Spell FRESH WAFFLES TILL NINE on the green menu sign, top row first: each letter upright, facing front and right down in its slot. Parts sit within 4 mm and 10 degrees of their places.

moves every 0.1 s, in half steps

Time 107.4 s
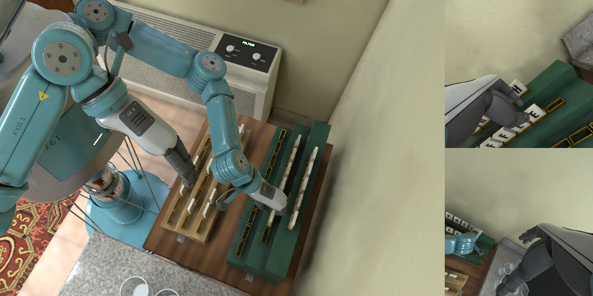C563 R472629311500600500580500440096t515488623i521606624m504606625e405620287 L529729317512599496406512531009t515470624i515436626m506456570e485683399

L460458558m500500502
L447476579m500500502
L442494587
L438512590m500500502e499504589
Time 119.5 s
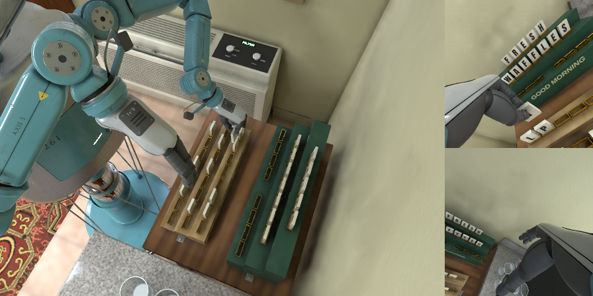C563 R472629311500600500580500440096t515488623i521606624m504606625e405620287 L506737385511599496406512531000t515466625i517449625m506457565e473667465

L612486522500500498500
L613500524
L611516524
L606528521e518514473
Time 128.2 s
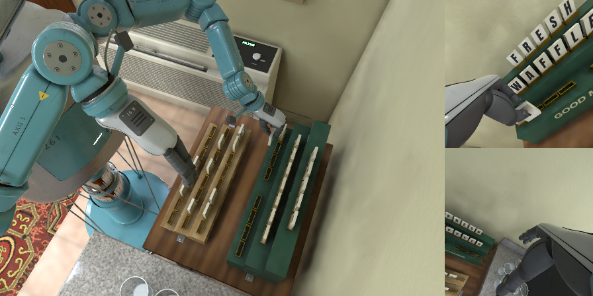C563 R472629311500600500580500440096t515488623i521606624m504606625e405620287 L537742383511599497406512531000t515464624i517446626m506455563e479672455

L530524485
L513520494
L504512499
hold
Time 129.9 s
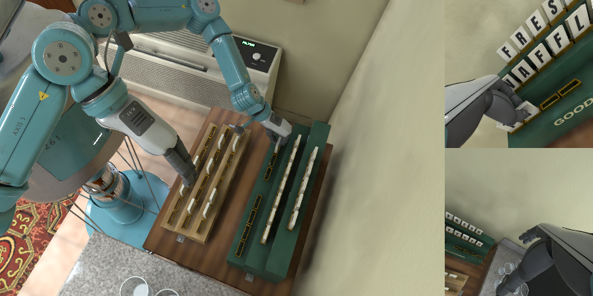C563 R472629311500600500580500440096t515488623i521606624m504606625e405620287 L542750381512599496406512531000t515464624i517446626m506455563e481677450

hold
L500502500t501494498i500506498
Lt500499500i500501500
L500500500t500501500i500499500
Lt500502500i500499500
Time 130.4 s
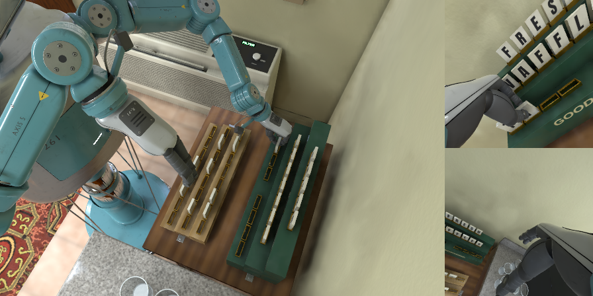C563 R472629311500600500580500440096t515488623i521606624m504606625e405620287 L542750381512599496406512531000t515465624i516445626m506455563e480677450

L500496500t500502500i500498500
L500494500t500502500i500497500
L500486500t500505500i499492500m500500502
L500478500t500504500m500501507
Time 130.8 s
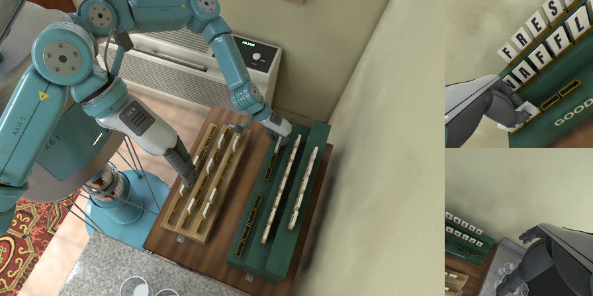C563 R472629311500600500580500440096t515488623i521606624m504606625e405620287 L542749381512599497406512531005t515468624i516441626m506455563e480677450

L498464502t500502500m500500506
L493454505m500503505
L474450518m500502504
L452456529i500500499m500500505
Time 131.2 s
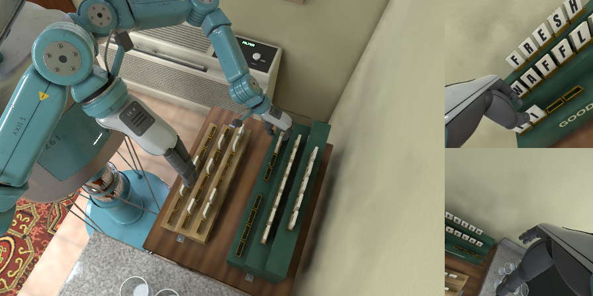C563 R472629311500600500580500440096t515488623i521606624m504606625e405620287 L540740382512599496406513531008t515470624i515436626m506458571e480672455

L433480542
L424506550
L422530550
L428542547
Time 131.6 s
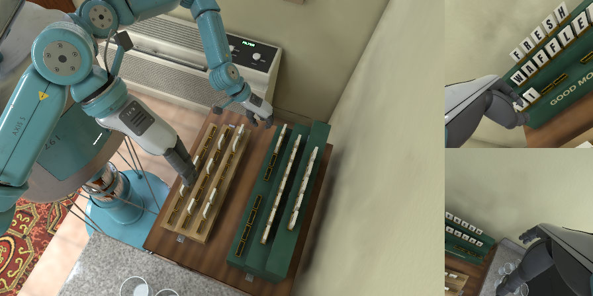C563 R472629311500600500580500440096t515488623i521606624m504606625e405620287 L525740392512599496406513531009t515471624i516436625m506457574e473666465

L435558542
L443568537
L459572524
L476568514
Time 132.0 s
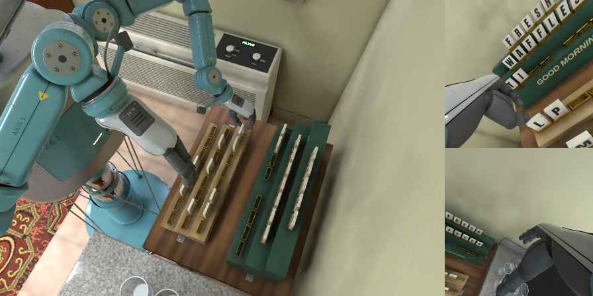C563 R472629311500600500580500440096t515488623i521606624m504606625e405620287 L513753399512599496406513531009t515471624i516436625m506457574e471667468

L489558508
L496542503e506520487
L500524500
hold
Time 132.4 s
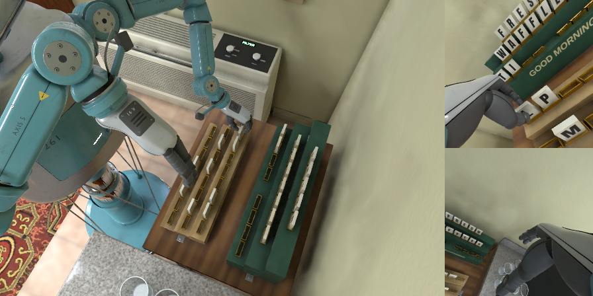C563 R472629311500600500580500440096t515488623i521606624m504606625e405620287 L512762400512599496406513531009t515471624i516436625m506457574e471671466

hold
hold
Lt500495500i500504500
hold
Li500504500
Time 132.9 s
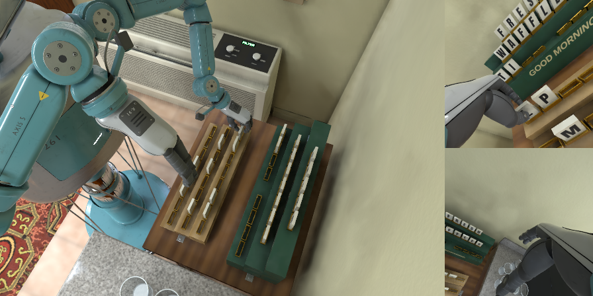C563 R472629311500600500580500440096t515488623i521606624m504606625e405620287 L512762400512599496406512531006t515468624i516438625m506457574e471671466

Lt500496500i500504500
Lt500496500i500504500
Lt500496500i501504500
Li501505500
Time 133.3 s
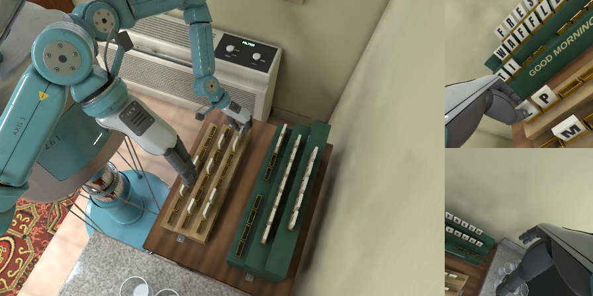C563 R472629311500600500580500440096t515488623i521606624m504606625e405620287 L512762400512599496406512531000t515463625i516442626m506457574e471671466

Lt500497499i500503499
Lt501493497i501506497m500500498
Lt501490496i501509496m500500497
L500492500m500500497
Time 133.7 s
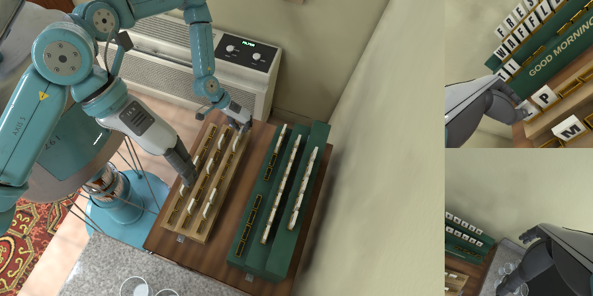C563 R472629311500600500580500440096t515488623i521606624m504606625e405620287 L512762400512599496406512531000t515462624i516444625m507456572e471671466

L500476500m500500497
L502456498m500500497
L505436495m500500497
L512418486
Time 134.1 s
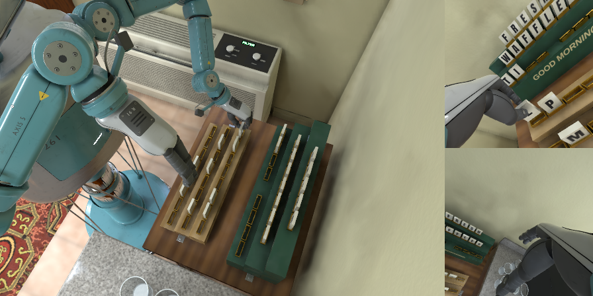C563 R472629311500600500580500440096t515488623i521606624m504606625e405620287 L512756400512599496406512531000t515462624i516444625m507456569e471667468

L519408477m500500497
L527408466
L536414456
L546426445m500500497
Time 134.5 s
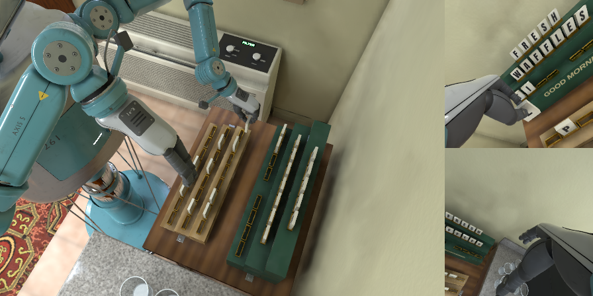C563 R472629311500600500580500440096t515488623i521606624m504606625e405620287 L517735393512599496406512531000t515462624i516444625m507456566e471662468

L555440433
L560462426
L564488424m500499499e542536431
L558522429
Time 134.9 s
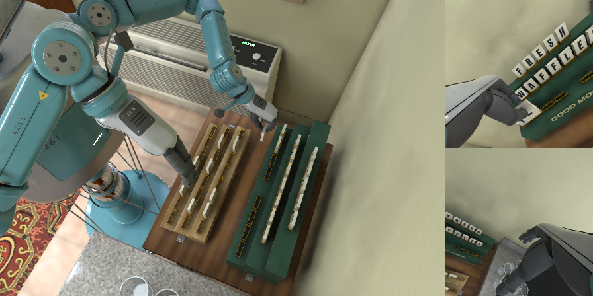C563 R472629311500600500580500440096t515488623i521606624m504606625e405620287 L529727379511599497406512531000t515462624i516444625m507456563e479668457

L550556440
L532576459
L517574479
L507558493
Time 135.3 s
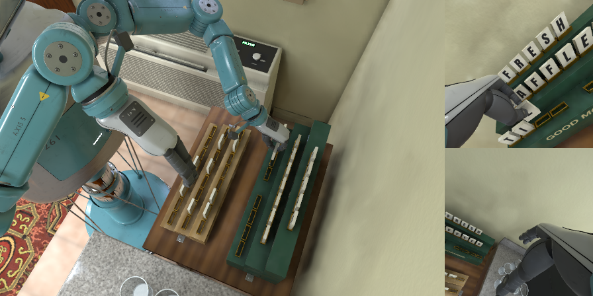C563 R472629311500600500580500440096t515488623i521606624m504606625e405620287 L537740369511599497406512531000t515462624i516444625m507455563e483677445

L502542500
L500526500
hold
hold
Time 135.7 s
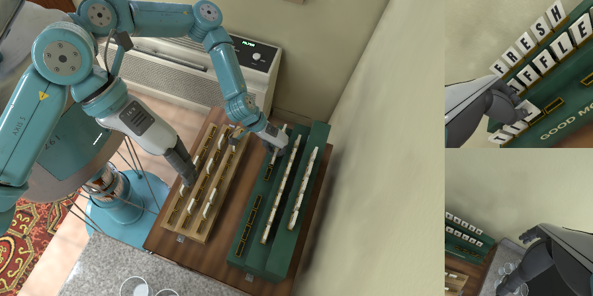C563 R472629311500600500580500440096t515488623i521606624m504606625e405620287 L537746369512599497406512531000t515462624i516444625m507455563e482680444

hold
hold
L498504500
L496508501
L498510500
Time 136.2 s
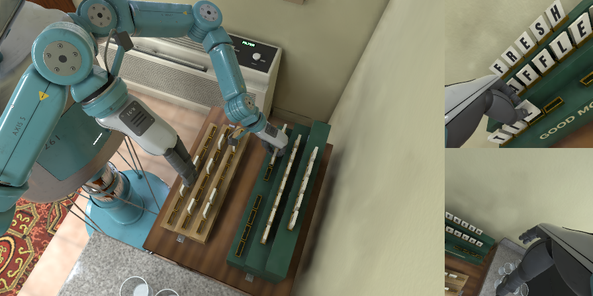C563 R472629311500600500580500440096t515488623i521606624m504606625e405620287 L537746369512599496406512531000t515462624i516444625m507455563e482680444

L498512500
L500512500
L500512502
L500510502
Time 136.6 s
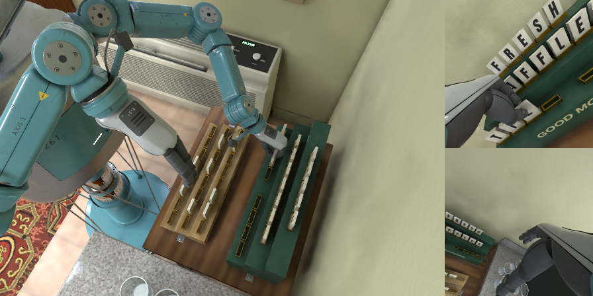C563 R472629311500600500580500440096t515488623i521606624m504606625e405620287 L537749369512599497406512531000t515462624i516444625m507455563e482681444

L500510500
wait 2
L500500500
hold
Lt501492498
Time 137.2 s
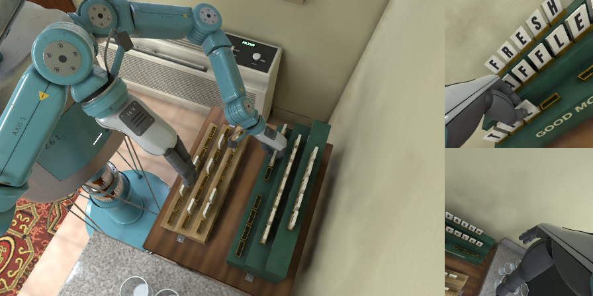C563 R472629311500600500580500440096t515488623i521606624m504606625e405620287 L537750369512599496406512531000t515462624i516444625m507455563e482682443

Lt501497499i501504499
L500502500t500500499i500499500
Lt500501500
L500500500t500501500i500498500
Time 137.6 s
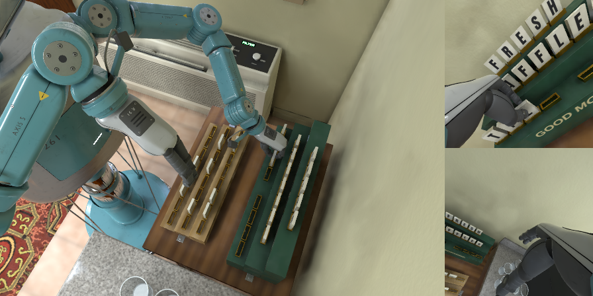C563 R472629311500600500580500440096t515488623i521606624m504606625e405620287 L537750369512599496406512531000t515464624i516443625m507455563e482682443

L500496500t500502500i500498500
L500494500t500504500i499496500
L500488500m500500502
L500482500t500503500i499497500m500499504
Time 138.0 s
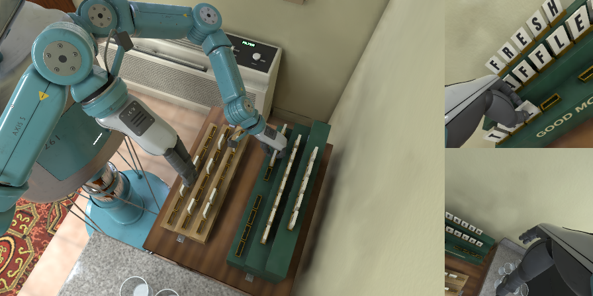C563 R472629311500600500580500440096t515488623i521606624m504606625e405620287 L537750369512599497406512531004t515467624i516440625m507455563e482682443

L498466500t500502500i500498500m500501507
L492450501m500501504e506472515
L468442501i500499500m500502505
L435444499m499501504
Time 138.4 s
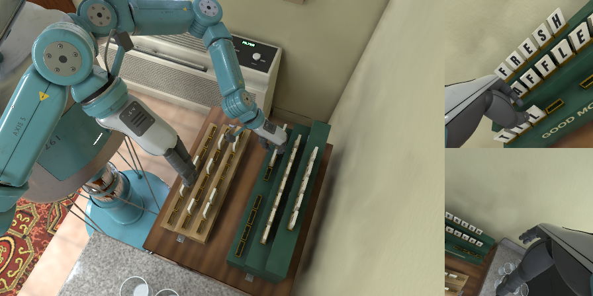C563 R472629311500600500580500440096t515488623i521606624m504606625e405620287 L534740369512599496406513531007t515469624i516437625m507456570e482677447

L409460499t500501500
L393480502m500500502
L385504503m500499502
L385520501500500502500
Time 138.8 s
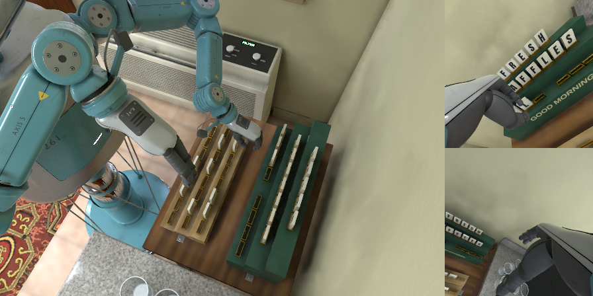C563 R472629311500600500580500440096t515488623i521606624m504606625e405620287 L513735370512599496406513531008t515470624i515436625m506457574e480676452

L389538500
L397554499e488540488
L409572499e485548482
L423586501e481554481
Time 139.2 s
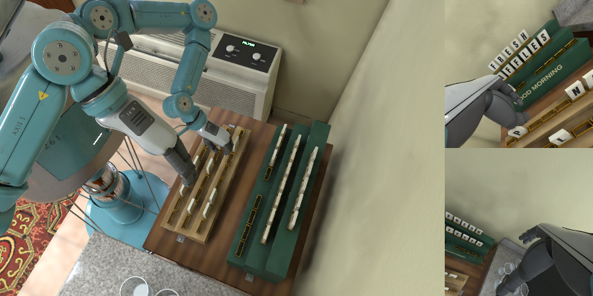C563 R472629311500600500580500440096t515488623i521606624m504606625e405620287 L492745369512599496406512531009t515470624i515436625m506456574e477684450

L448592502e479554483
L470588500e482544485
L486574500
L494558501
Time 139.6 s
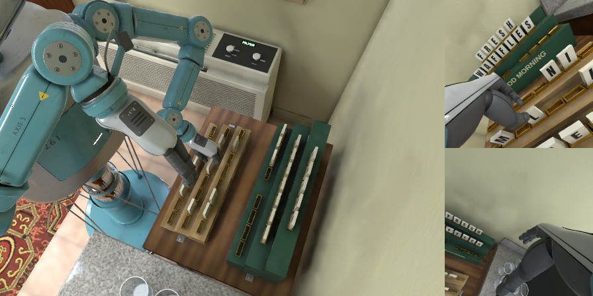C563 R472629311500600500580500440096t515488623i521606624m504606625e405620287 L484763370512599496406512531009t515470624i515436625m506456574e473694446

L498536500
hold
hold
hold
Lt500498500i500503500
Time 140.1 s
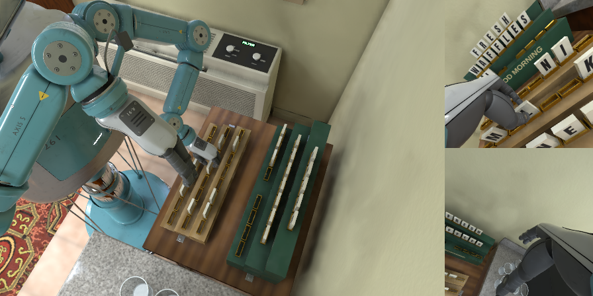C563 R472629311500600500580500440096t515488623i521606624m504606625e405620287 L484768370511599496406512531009t515470624i515436625m506456574e472696445

L500500500t500497500i500504500
Li500504500
Lt500497500i500504500
Li501504500
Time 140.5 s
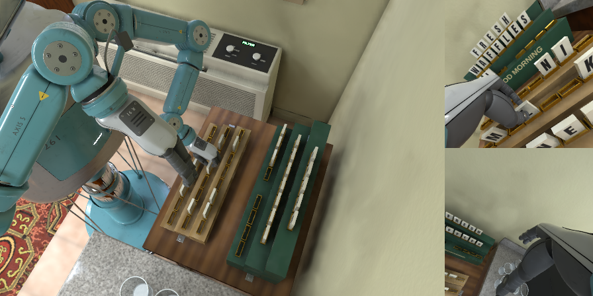C563 R472629311500600500580500440096t515488623i521606624m504606625e405620287 L484768370511599496406512531003t515467624i516441625m506456574e472696445

Lt500497500i501505500
Li501505500
Lt500497501i500505500
Lt500499500i500503499
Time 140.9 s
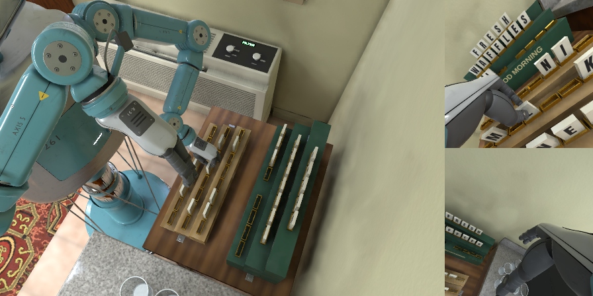C563 R472629311500600500580500440096t515488623i521606624m504606625e405620287 L484768370511599496406512531000t515465624i516445626m506456574e472696445

Lt501494498i501506497m500500498
Lt501490496i502509496m500500497
Lm500500497
L500496500t501490497i502510497m500500497
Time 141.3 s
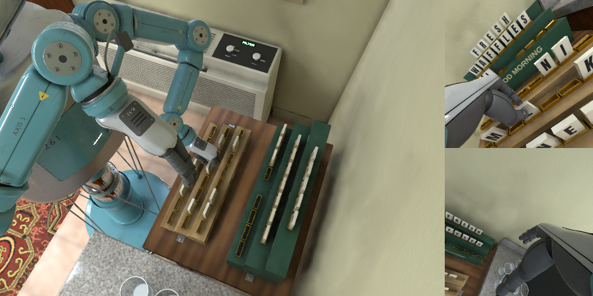C563 R472629311500600500580500440096t515488623i521606624m504606625e405620287 L484768370511599496406512531000t515464624i517446625m506456572e472696445

L500482500m500500497
L506466499m500500497
L518448495
L533438491m500500497
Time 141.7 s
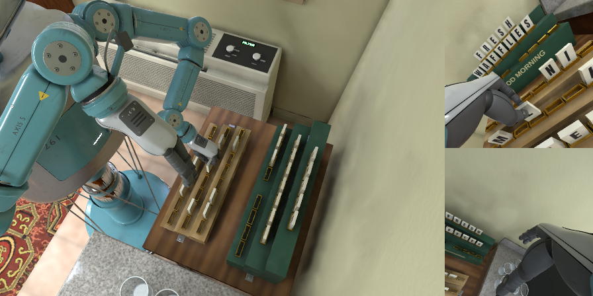C563 R472629311500600500580500440096t515488623i521606624m504606625e405620287 L485761369511599496406512531000t515464624i518446626m506456568e474693447

L555438486
L572444481m500500497e526460496
L584452478e527462492
L590458477m500500497
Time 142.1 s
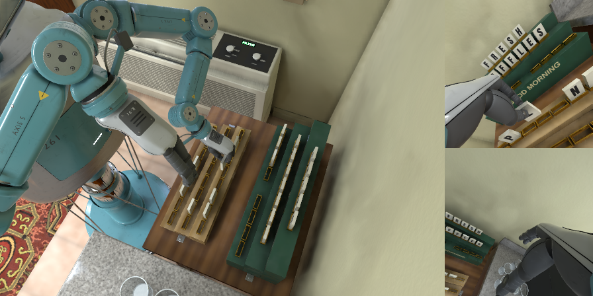C563 R472629311500600500580500440096t515488623i521606624m504606625e405620287 L497751366511599496406512531000t515464624i518446626m506456565e479686446

L592468476
L594474476
L594480476
L592486476
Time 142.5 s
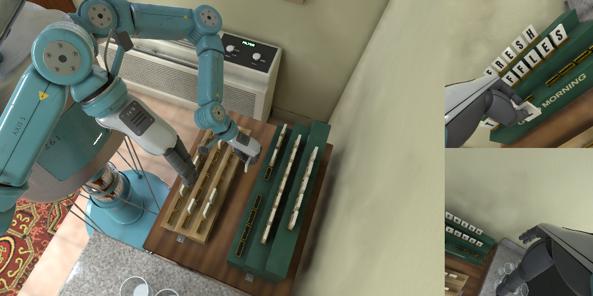C563 R472629311500600500580500440096t515488623i521606624m504606625e405620287 L516744361511599497406512531000t515464624i518446626m506456563e482682442

L578496478
L558504483e510496474
L533512491
L516514496
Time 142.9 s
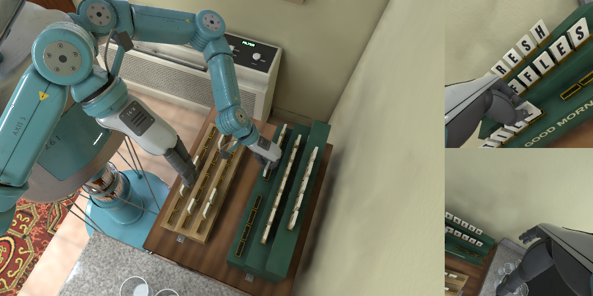C563 R472629311500600500580500440096t515488623i521606624m504606625e405620287 L531744357511599497406511531000t515464624i518446626m506456563e484682436

L504510499
L502504502
hold
Lt502490497i500509496m500499500
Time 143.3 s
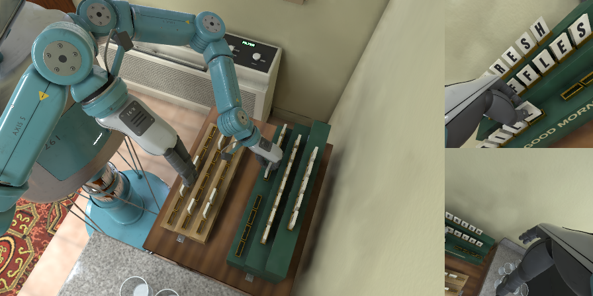C563 R472629311500600500580500440096t515488623i521606624m504606625e405620287 L532746357511599496406512531000t515464624i518446626m506456563e484683436

hold
L500502500500498500500
L500506498500496500500
L500510498500496500500
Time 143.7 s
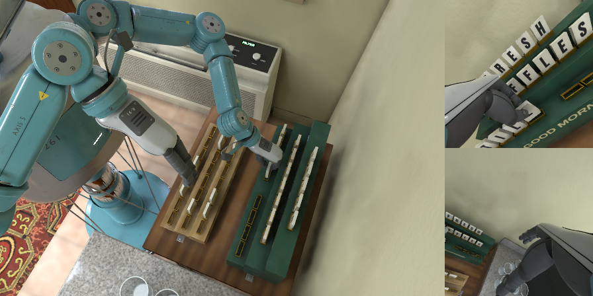C563 R472629311500600500580500440096t515488623i521606624m504606625e405620287 L532746357511599496405512530000t516464624i516446625m506455563e484683435

L500512500
L502512500
L500512500
L500512500
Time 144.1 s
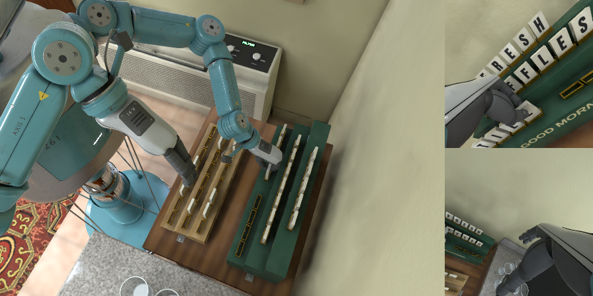C563 R472629311500600500580500440096t515488623i521606624m504606625e405620287 L532749357511599497405512529000t516464624i516446625m506455563e484684434

L500512500
hold
hold
hold
L500502500t501495498i501505498
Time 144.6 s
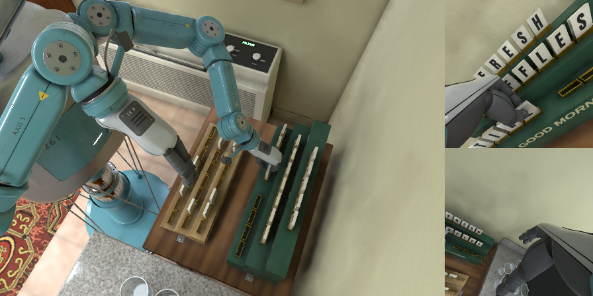C563 R472629311500600500580500440096t515488623i521606624m504606625e405620287 L532750357511599497405512529000t516464624i516446625m506455563e484685434

Lt500499500i500501500
Lt500501500i500499500
L500498500t500502500i500499500
Lt500502500i500498500
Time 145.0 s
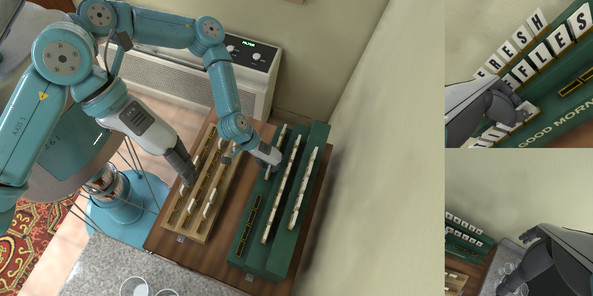C563 R472629311500600500580500440096t515488623i521606624m504606625e405620287 L532750357511599497405512529001t515466624i516444625m506455563e484685434

L500494500t500502500i499497500
L500486500t500505500i499493500m500500502
L500478500t500503500m500502507
L498460502m500501504
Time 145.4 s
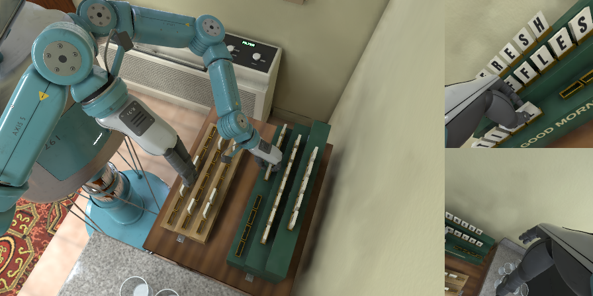C563 R472629311500600500580500440096t515488623i521606624m504606625e405620287 L532748357511599497405512529008t515470624i515439625m506456566e484684435

L490444503m500501506
L465440509i500499500m500500505
L436448520500502500500m500500505
L411468525e492482544
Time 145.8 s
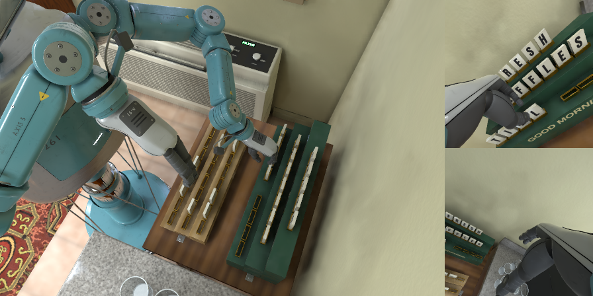C563 R472629311500600500580500440096t515488623i521606624m504606625e405620287 L525736359512599496405512529008t515470624i515436625m506457573e484680440

L397494531e487490538
L392516532m500500501e485504533
L391530530e481516525
L395544530e480526517
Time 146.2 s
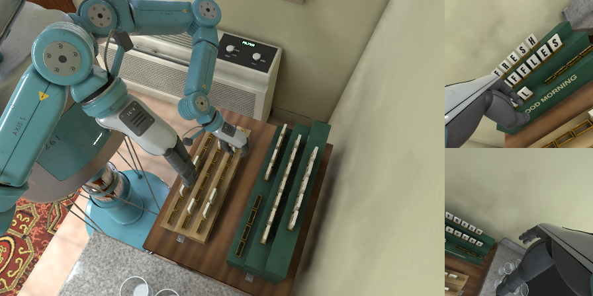C563 R472629311500600500580500440096t515488623i521606624m504606625e405620287 L503738365512599496405513530008t515470624i515436625m506457574e481680447

L401550529500502500500e480530513
L403560528
L409566526
L416576522
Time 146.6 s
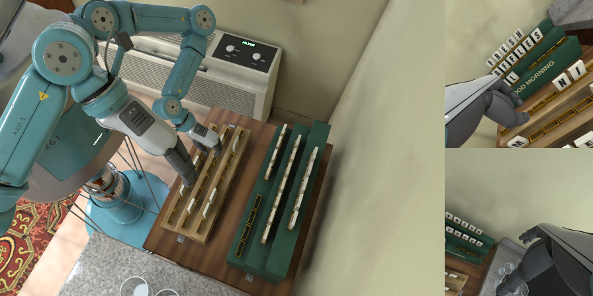C563 R472629311500600500580500440096t515488623i521606624m504606625e405620287 L485748371512599496406513531009t515470624i515436625m506457574e476688449

L426582521
L448584516
L467578509e480532489
L484566504500502502500
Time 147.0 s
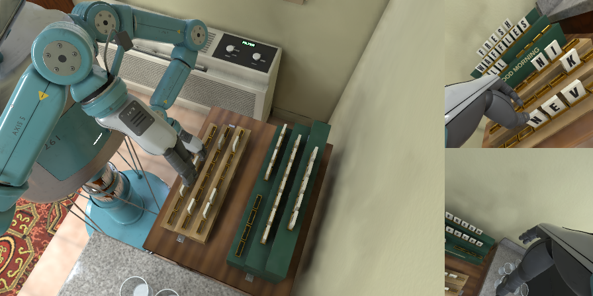C563 R472629311500600500580500440096t515488623i521606624m504606625e405620287 L471767375512599496406513531008t515470624i515436625m506457574e470697448

L494550501
L498530500
L500510500
hold
